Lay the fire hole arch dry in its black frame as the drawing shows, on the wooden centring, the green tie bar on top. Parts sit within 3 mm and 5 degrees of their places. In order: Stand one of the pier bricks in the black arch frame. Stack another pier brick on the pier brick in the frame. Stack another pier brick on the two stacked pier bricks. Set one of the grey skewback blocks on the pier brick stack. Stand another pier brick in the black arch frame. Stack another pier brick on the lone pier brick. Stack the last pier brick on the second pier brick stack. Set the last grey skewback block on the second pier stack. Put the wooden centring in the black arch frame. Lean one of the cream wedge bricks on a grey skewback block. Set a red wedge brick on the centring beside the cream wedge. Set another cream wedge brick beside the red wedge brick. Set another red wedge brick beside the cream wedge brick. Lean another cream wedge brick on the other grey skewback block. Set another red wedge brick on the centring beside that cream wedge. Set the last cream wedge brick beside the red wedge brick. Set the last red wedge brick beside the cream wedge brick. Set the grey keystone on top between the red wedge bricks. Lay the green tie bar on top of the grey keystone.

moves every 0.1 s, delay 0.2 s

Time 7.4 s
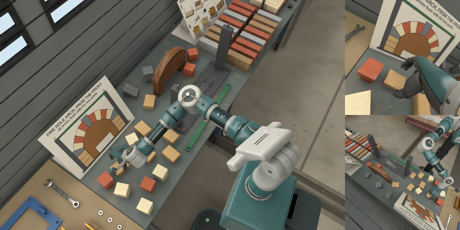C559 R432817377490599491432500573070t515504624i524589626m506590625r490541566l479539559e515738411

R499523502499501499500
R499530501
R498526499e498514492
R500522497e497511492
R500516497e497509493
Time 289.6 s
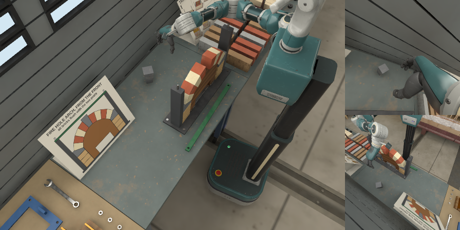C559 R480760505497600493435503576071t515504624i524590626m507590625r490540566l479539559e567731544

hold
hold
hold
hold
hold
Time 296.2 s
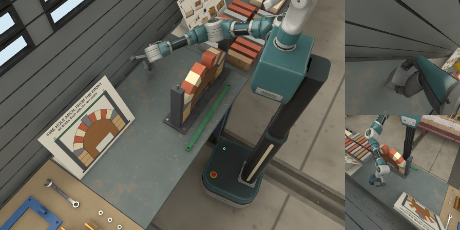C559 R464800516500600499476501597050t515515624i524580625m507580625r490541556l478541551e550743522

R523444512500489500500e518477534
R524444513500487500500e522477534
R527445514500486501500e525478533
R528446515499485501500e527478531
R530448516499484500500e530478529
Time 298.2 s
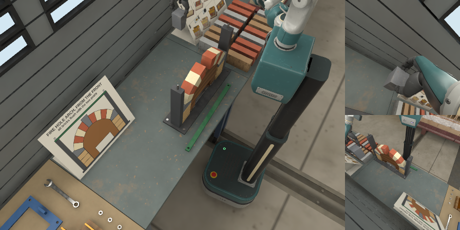C559 R504736539498600497421500562050t515515624i524580625m507580625r490542556l478542551e596717557

B453538500
B450541500
B450541500
B454538500
B460532501
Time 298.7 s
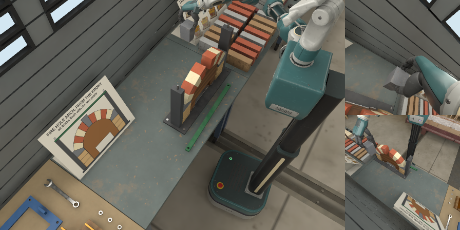C559 R517735512497600497421500561050t515515624i524580625m507580625r490542556l478542551e608717531

Rt505538488r500501500 B469525501
B480516500
hold
hold
hold
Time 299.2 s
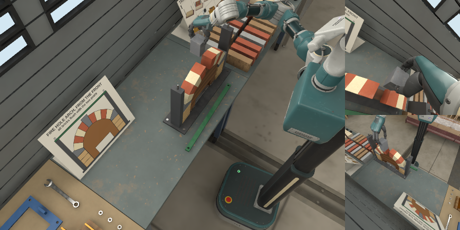C559 R526736493497600497421500562050t516515625i524580625m507580625r490543556l478542551e616717514

hold
hold
hold
hold
Rt502539488
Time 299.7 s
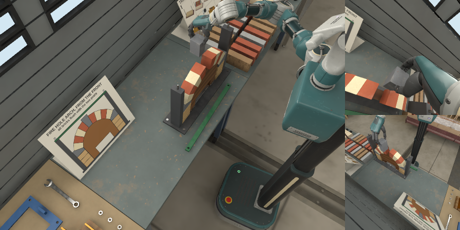C559 R525736495498600497421500562050t516515625i524580625m507580625r490543556l478542551e615717515

hold
hold
R502497497
R510493490
R518492482
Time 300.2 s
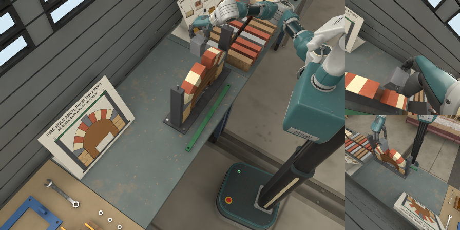C559 R525736494498600497421500562050t515515625i524580625m507580625r490543556l478542551e616717515

R519506480501497499500
R514523482503495498500
R510531487502495498500
R507526492
R505515496
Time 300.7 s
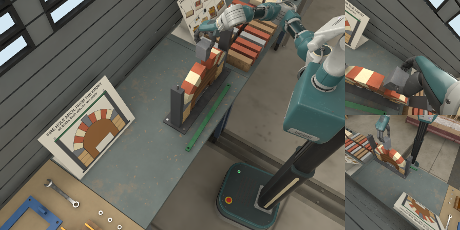C559 R532741487499600500419500558050t515515625i524580625m507580625r490543556l478542551e619720515

R503504497501500500500
hold
hold
hold
hold
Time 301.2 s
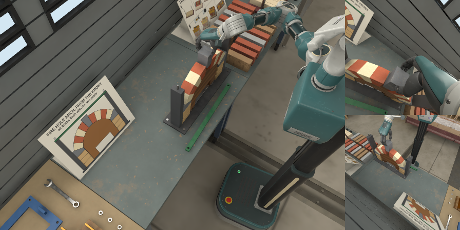C559 R534746486500600500418499557050t515515625i524580625m507580625r490543556l478542551e621721515

hold
R500498497
hold
hold
R500498498
hold
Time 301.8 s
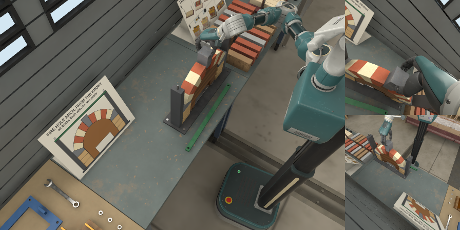C559 R533747486500600500418500557050t515515625i524580625m507580625r490543556l478542551e621721515

hold
R501487497
R501475495
R500465486
R500464475e476486497
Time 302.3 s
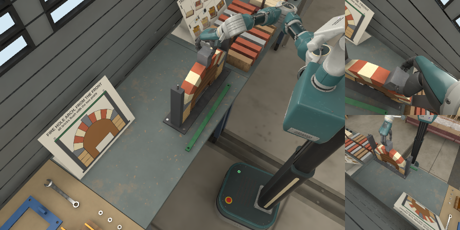C559 R533744486499600500418500557050t515515625i524580625m507580625r490543556l478542551e619720515

R498471460500498500500e470488495
R498484449499496501500e467487491
R498498443499494501500e469491491
R498508444499494501500e471490490
R496515446498493501500e471493487
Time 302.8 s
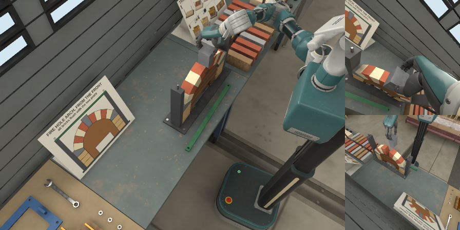C559 R532732469499600499416499554050t515515625i524580625m507580625r490543556l478542551e604714512

R495519447498493501500e470501485
R494522448498493501500e468510481
R493525448498492501500e470515481
R491526450497492501500e471517477
R489528452497493501500e473519476
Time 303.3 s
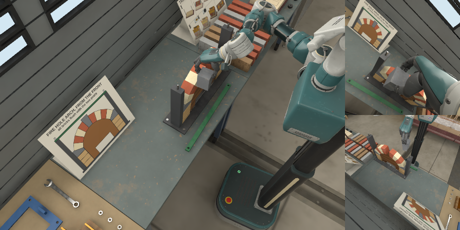C559 R529741442497600496410499544050t515515625i524580625m507580625r490543556l478542551e587715503

R486528454498493501500e475520476
R483530455498492501500e478520476
R479531458498492502500e481519476
R475532462498493502500e483518476
R469532469499495501500e486523475
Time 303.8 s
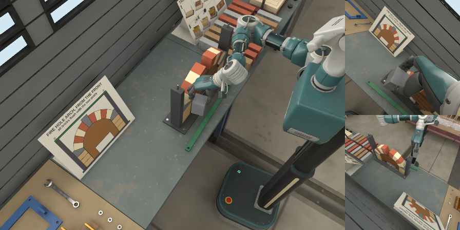C559 R522757419497600492405500531050t515515625i524580625m507580625r490543556l478542551e574725490

R464532475499497501500
R460533483500500501500
R458533491501502501500
R458533501503506500500
R460534509504510500500
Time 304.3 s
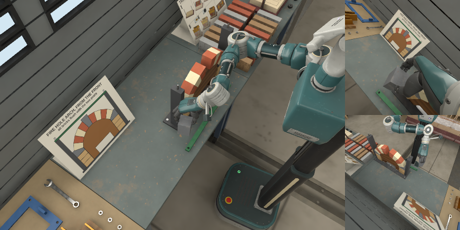C559 R504774406496600491404499526050t515515625i524580625m507580625r490543556l478542551e567735477

R465537518505514499500t502539488i498480497m499480495e492510478
R472539524505516499500e494510480
R481540530506517499500e498511484
R489539532505516499500e500513487
R495535530504512499500e504513494
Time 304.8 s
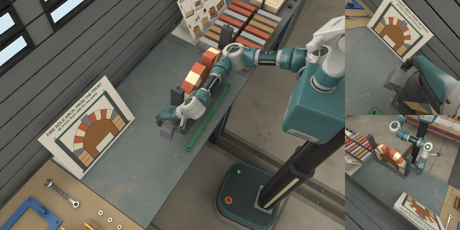C559 R486794414498600499411499545050t514516624i524580625m507580625r490543556l478542551e564740466

R500528525e506511501
R502515515501502500500e505506503
R502505506e502502502
Re499499499
hold
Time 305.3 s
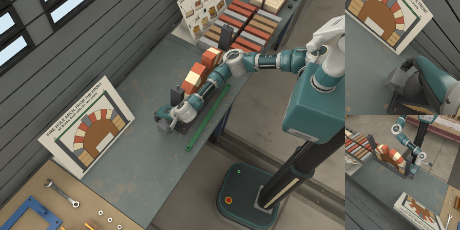C559 R485809426500600504418498557050t514516624i524580626m506580626r490543556l478542551e566745465

hold
R501499499
R501501499
R501503499
R501504499
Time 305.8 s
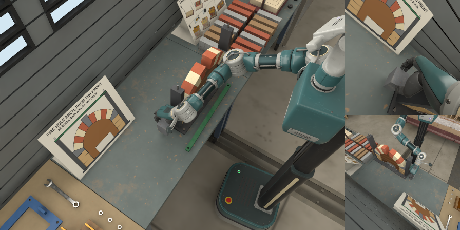C559 R485809426500600504418498557050t514516624i524580626m506580626r490543556l478542551e566745465

R501505499
R501505499
R500504499
R500504499
R501504498t505538487
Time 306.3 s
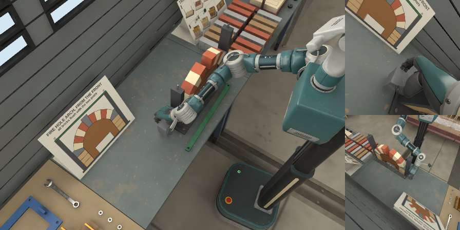C559 R485812426500600504418498557050t514516624i524580626m506580626r490543556l478542551e566746464

R502505499
R501504499
R501504500
R500503499
R501504499
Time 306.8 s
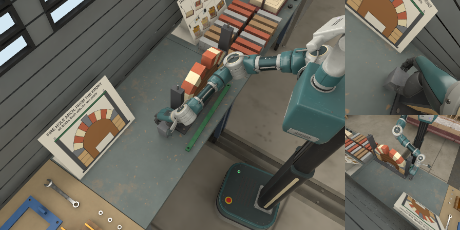C559 R485815426500600504418498557050t515515624i524580626m506580626r490543556l478542551e567748463

R501504499
R501505499
R501506500
R501498499
hold
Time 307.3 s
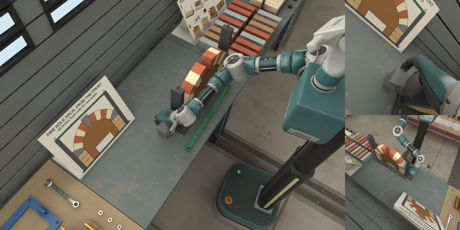C559 R485817425500600504418498557050t515515624i524580626m506580626r490543556l478542551e567749462

hold
hold
hold
hold
R501500500t501524495i499488498m500487497
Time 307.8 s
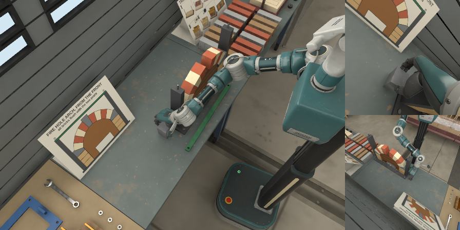C559 R485817425500600504418498557050t515515624i524580625m507580626r490543556l478542551e567749462

Rt500504500i500498500m500498500
Rt500499500i500501500m500501500
Rt500499500i500502500m500502500
Rt500499500i500502500m500502500
Rt500499500i500503500m500502500
Rt500492500i500507500m500506500r500499502l500499502
Rt500490500i500510500m500509500r500497504l500499503
Rt500492500i500506500m500507500r500498506l501497504
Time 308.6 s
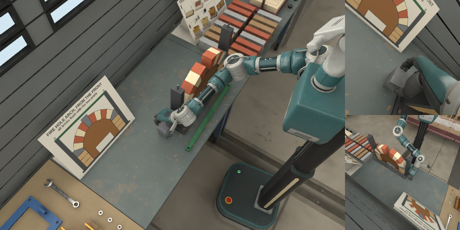C559 R485817426500600504418498557059t516511624i524585626m507584626r490543556l478541551e567749462

Rt500497500i500501500m500502500r500499504l501499505
hold
Rt500501500r500500502l500500503
Rr500500502
Rr500500502l500500502
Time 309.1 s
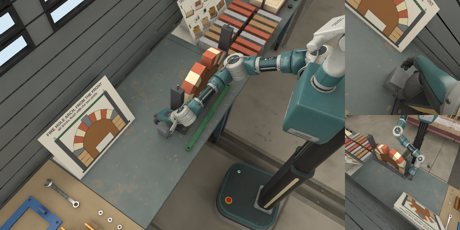C559 R485817426500600504418498557071t515504624i524590626m507589626r490540563l478539558e567749462

Rr500500502
R501499499r500500502
R502492497r500500502l501500501
R503483495
R507478486
R512480478501500499500
R506483480501499498500
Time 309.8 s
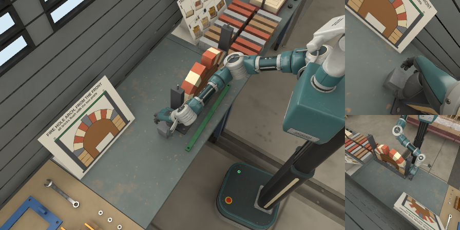C559 R486812424500600504418498557071t515504624i524590626m507589626r490540566l479539560e567747463

R495486492499500498500
R490494509497501499500
R494503521495502501500e505498514
R499506520
R501502510
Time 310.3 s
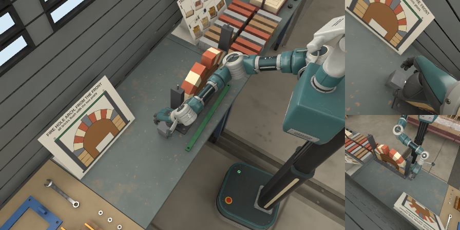C559 R485807423502600501418501558071t515504624i524590626m507589626r490540566l479539560e566746464

hold
hold
hold
R500511499
R500522499
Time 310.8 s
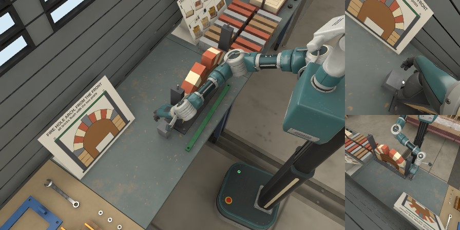C559 R485808425501600499418501558071t515504624i524590626m507589626r490540566l479539560e567746466

R501528498
R501525498500500501500
R501521498
R501516499
R501509499
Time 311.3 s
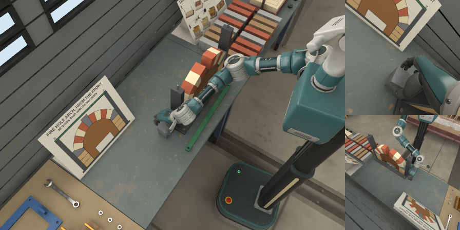C559 R485819425501600499419501558071t515504624i524590626m507589626r490540566l479539560e568751462

hold
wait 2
Rt500507500i500496499m500495499
Rt500512500i500490499m500489499
Rt500513500i500489500m500488500
Rt500512500i500487500m500488500
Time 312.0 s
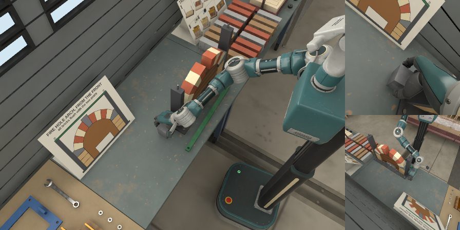C559 R485822425500600499419501558065t515507624i524587625m507587625r490540566l479539560e569752461

Rt500501500i500499500m500499500
Rt501516498i499493499m499494498r500500498l500500498
Rt502531493i498487498m499488496r500500497
Rt503538489i498482497m499482495l501500497
Ri499481497r500500497
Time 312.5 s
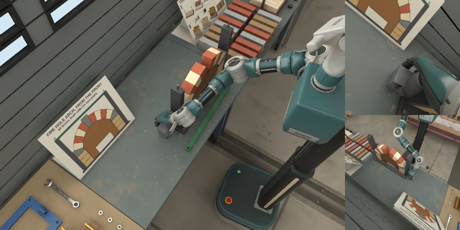C559 R485822425500600499419501558052t515514624i524581625m506581625r490540565l479539559e569752461

Rt503538488i499478496m500479494r500500497l501501497
hold
Rr500500497l500500498
Rl500500498
R500497499i498479496r500501497l500500498
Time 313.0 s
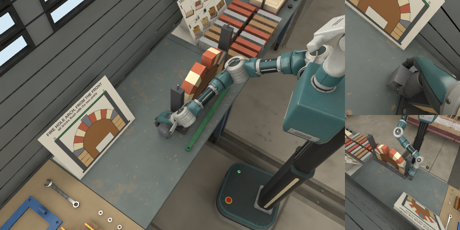C559 R485822425500600499419501558050t515515624i524580625m507580625r490540561l479540555e569752461

R500488499e496492504
R499475499t504539488r500501498l500501498
R496459498
R494449498
R490443497r500501499l500501499e487474504
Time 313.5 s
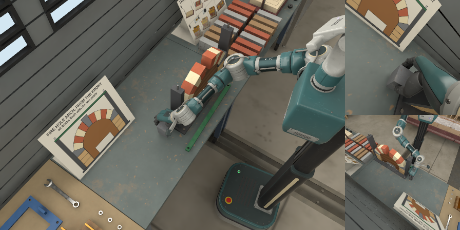C559 R484814425500600499419501558050t515515624i524580625m507580625r490541557l478541552e567748464

R486441497502499499500e484470500
R483441498503499499500e483468496
R483441500503499498500r499501499e484469494
R484441505503499498500e486468495
R486442509504498498500e488467497
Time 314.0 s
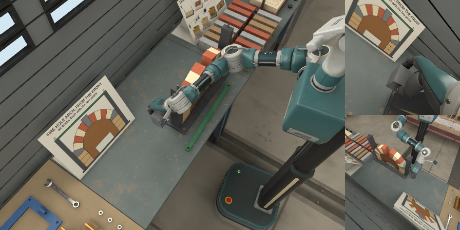C559 R477785425502600502418500557050t515515624i524580625m507580625r490542556l478542551e560734464

R490443516504498498500e492466503
R496445522504499498500
R504448530503499499500
R511453535502499499500
R517458539502499499500
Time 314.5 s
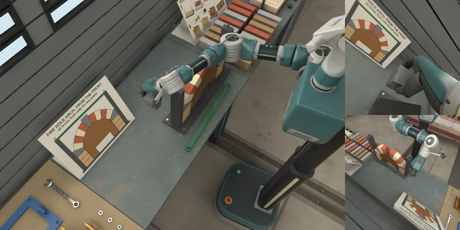C559 R473758434505600508416500555050t516515624i524580625m507580625r490543556l478542551e558719468

R522462540e517484533
R527466541e522484537
R531469541
R535474540499501500500
R538477539498501500500
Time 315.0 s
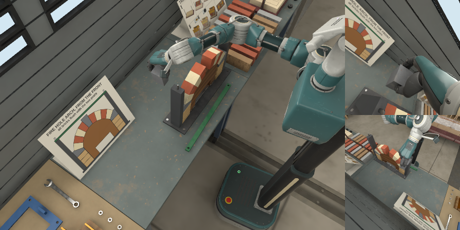C559 R484740455505599509416499554050t516515624i524580625m507580625r490543556l478542551e568711486

R541482537498501501500
R545485535498501501500e542499535
R548491532497501501500e546501533
R551495529497501501500e552504532
R552503526497501501500e556508529
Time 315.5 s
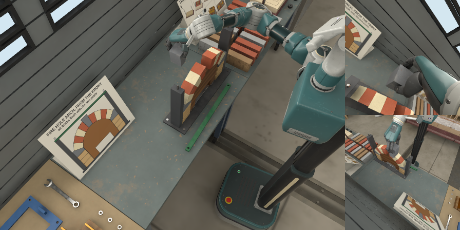C559 R506731474503600505417499555050t516515624i524580625m507580625r490543556l478542551e588710504

R552511522497502502500
R547524517497502501500
R540533513497501501500
R527537507
R514534503
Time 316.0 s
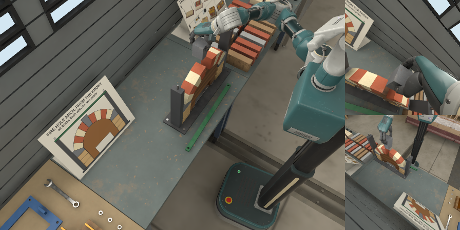C559 R530740485499600500418499557050t516515624i524580625m507580625r490543556l478542551e616716515

R505521499
R501508498
hold
hold
hold
